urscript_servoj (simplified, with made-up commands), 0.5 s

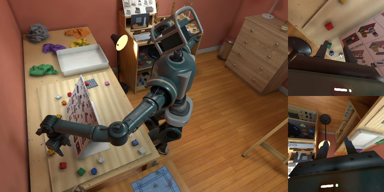R joints 118 106 -84 138 -91 97 -135, 309 -413 288, 47 -12 -88, 25 97 0, 50. L joints 86 76 -84 66 -92 97 -12, 413 597 149, -10 0 -99, -4 -100 1, 50. Torso joints 382. Base. Camera -69 924 1037, 20 -68 -71, -94 -35 7
right: servoj([2.0531, 1.8540, -1.4618, 2.4169, -1.5943, 1.6991, -2.3595])
right: rq_move(140)
left: servoj([1.4948, 1.3321, -1.4739, 1.1588, -1.6132, 1.6864, -0.2127])
left: rq_move(139)
set_torso([0.382])
set_base([0.000, 0.000, 0.0000])

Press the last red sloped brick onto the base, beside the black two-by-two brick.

left: servoj([1.3447, 1.2561, -1.4751, 0.9243, -1.5509, 1.4451, 0.2523])
